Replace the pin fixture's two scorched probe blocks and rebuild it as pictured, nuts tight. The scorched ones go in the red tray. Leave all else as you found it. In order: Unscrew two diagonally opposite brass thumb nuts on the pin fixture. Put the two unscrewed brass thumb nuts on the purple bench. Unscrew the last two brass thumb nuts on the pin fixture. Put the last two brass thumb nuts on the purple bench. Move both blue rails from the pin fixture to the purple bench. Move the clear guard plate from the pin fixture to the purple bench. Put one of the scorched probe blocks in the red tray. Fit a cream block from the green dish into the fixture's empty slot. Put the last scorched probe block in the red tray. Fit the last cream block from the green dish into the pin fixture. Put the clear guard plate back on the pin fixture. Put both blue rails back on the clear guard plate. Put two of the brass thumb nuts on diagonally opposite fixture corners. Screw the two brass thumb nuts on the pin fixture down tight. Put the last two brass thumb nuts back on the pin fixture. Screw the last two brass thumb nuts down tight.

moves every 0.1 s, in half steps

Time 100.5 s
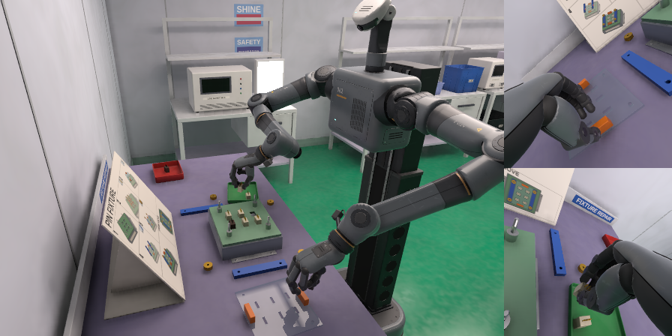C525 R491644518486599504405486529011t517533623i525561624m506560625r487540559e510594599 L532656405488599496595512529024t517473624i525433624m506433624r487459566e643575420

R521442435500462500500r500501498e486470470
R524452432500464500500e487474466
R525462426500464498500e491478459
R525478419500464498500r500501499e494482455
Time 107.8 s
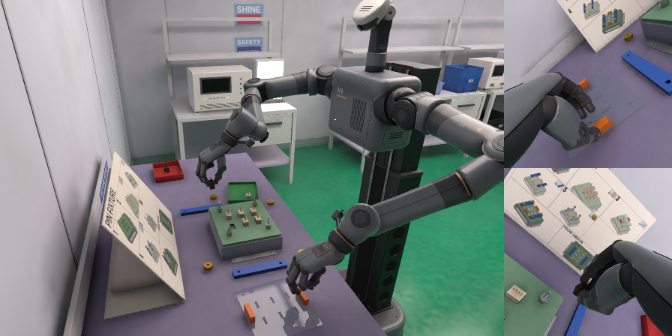C525 R465629497495600498407494464011t517534623i525561624m506561624r487542557e505577598 L532656405488599497595512529024t517473624i525433624m506433624r487459566e643575420

R443500589500494498500e511486576
R443502589500492498500e514484571
R445506590500492500500e519484570
R445508590500494500500
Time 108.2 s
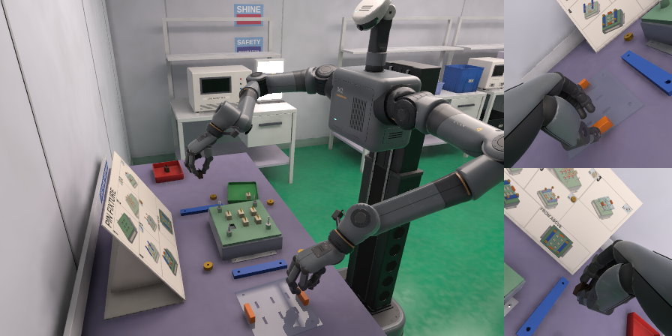C525 R453629517495600498409495458011t517534623i525561624m506561624r487542557e508574614 L532656405488599496595512529024t517473624i525433624m506433624r487459566e643575420

R445516590500494500500
R443522589500494500500
R445528586500494500500
R445532586500494500500e517492533
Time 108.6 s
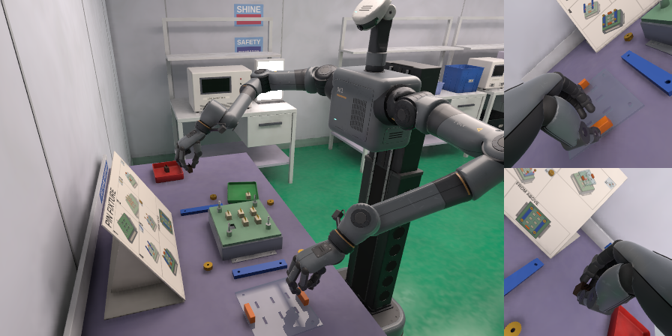C525 R441634537495600498411495454011t517534623i525561624m506561624r487542557e513573625 L532656405488599496595512529024t517473624i525433624m506433624r487459566e643575420

R445534586500494500500e511492523
R446532584500496500500
R445534586500496500500
R445534586502494500500
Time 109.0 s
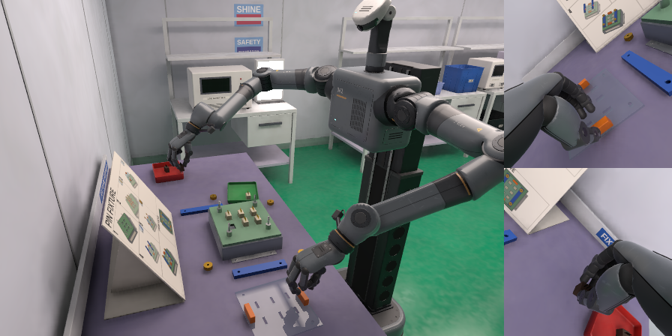C525 R429642556495600498413495450011t517534623i525561624m506561624r487542557e515572629 L532656405488599496595512529024t517473624i525433624m506433624r487459566e643575420

R448532584502494500500
R448530583500494502500
R449530579500494502500
R456526566500494500500
